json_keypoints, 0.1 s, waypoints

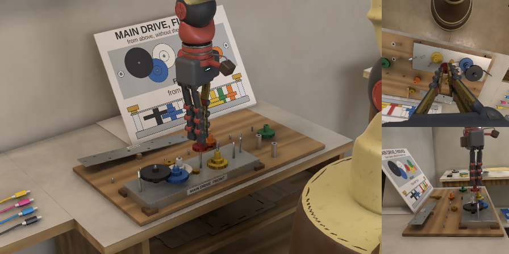R 519 -132 127, 0 0 -100, 6 100 0, 11. Camera -222 885 732, 54 -72 -43, -81 -59 -3
{"arm": {"points": [519.5, -131.8, 246.7, 518.2, -147.1, 126.7, 520.0, -115.9, 126.7]}}

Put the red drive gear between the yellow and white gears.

{"arm": {"points": [519.5, -130.8, 238.5, 518.5, -141.1, 118.5, 519.8, -120.7, 118.4]}}
